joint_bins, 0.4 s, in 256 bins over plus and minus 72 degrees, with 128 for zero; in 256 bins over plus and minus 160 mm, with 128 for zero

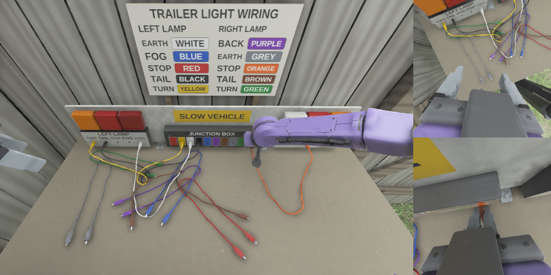R joints 117 30 41 97 -90 -48 86, 622 -179 62, 51 0 -86, 0 -100 0, 11. L joints 152 102 67 122 -26 -135 45, 374 404 303, 32 -20 -93, -54 -84 0, 80. Torso joints 744. Base. Head 0 46. Camera 127 1 621, 69 1 -72, 1 -100 0

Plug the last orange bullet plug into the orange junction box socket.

128 128 128 128 131 127 126 0 128 128 128 128 127 129 128 216 128 128 128 128 128 128
